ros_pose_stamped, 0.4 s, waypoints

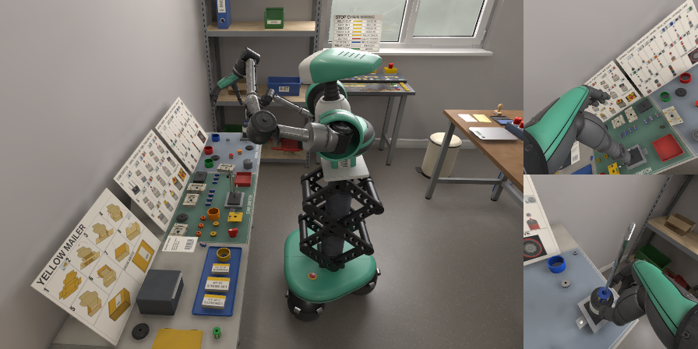R 467 -501 115, 33 22 -92, 54 -84 -1, 23, tips 15 20 125, 15 73 126, 6 44 74, -10 41 63, -22 40 58. L 498 -9 420, 0 0 -100, -100 0 0, 96, tips 15 12 123, 21 -106 124, 4 -106 125, -13 -107 122, -28 -104 102. Base. Camera 264 1346 942, 6 -83 -55, -100 -6 -1
right_pose: {position: {x: 0.4674, y: -0.5011, z: 0.1149}, orientation: {x: -0.940, y: -0.276, z: -0.191, w: 0.060}}
right_gripper: {position: 0.0234}
right_thumb: {thumb_x: 0.0146, thumb_y: 0.0201, thumb_z: 0.1247}
right_index: {index_x: 0.0151, index_y: 0.0731, index_z: 0.1255}
right_middle: {middle_x: 0.0062, middle_y: 0.0439, middle_z: 0.0736}
right_ring: {ring_x: -0.0096, ring_y: 0.0413, ring_z: 0.0626}
right_little: {little_x: -0.0220, little_y: 0.0404, little_z: 0.0575}
left_pose: {position: {x: 0.4980, y: -0.0090, z: 0.4203}, orientation: {x: 0.707, y: -0.707, z: 0.000, w: 0.001}}
left_gripper: {position: 0.0960}
left_thumb: {thumb_x: 0.0151, thumb_y: 0.0120, thumb_z: 0.1231}
left_index: {index_x: 0.0211, index_y: -0.1057, index_z: 0.1242}
left_middle: {middle_x: 0.0040, middle_y: -0.1063, middle_z: 0.1253}
left_ring: {ring_x: -0.0125, ring_y: -0.1069, ring_z: 0.1216}
left_little: {little_x: -0.0281, little_y: -0.1044, little_z: 0.1022}
base: {forward: 0.0000, left: 0.0000, turn_left: 0.000}

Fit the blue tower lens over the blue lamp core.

right_pose: {position: {x: 0.4130, y: -0.5261, z: 0.1469}, orientation: {x: -0.940, y: -0.276, z: -0.191, w: 0.060}}
right_gripper: {position: 0.0241}
right_thumb: {thumb_x: 0.0147, thumb_y: 0.0199, thumb_z: 0.1247}
right_index: {index_x: 0.0152, index_y: 0.0742, index_z: 0.1255}
right_middle: {middle_x: 0.0062, middle_y: 0.0440, middle_z: 0.0738}
right_ring: {ring_x: -0.0101, ring_y: 0.0408, ring_z: 0.0657}
right_little: {little_x: -0.0215, little_y: 0.0399, little_z: 0.0591}
left_pose: {position: {x: 0.4976, y: -0.0091, z: 0.4205}, orientation: {x: 0.707, y: -0.707, z: 0.001, w: 0.001}}
base: {forward: 0.0001, left: -0.0001, turn_left: 0.000}
